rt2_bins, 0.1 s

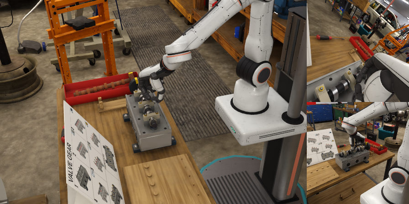R 514 -6 152, 1 0 -100, 49 -87 0, 0, tips 23 54 155, 26 78 157, 9 62 97, -14 57 86, -30 57 78. Base. Camera 758 1172 958, -17 -81 -56, -97 24 -5

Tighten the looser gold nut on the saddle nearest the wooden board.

0 128 129 128 128 128 98 255 128 128 128 128 128 128 128 128 128 128 128 128 128 128 128 128 128 128
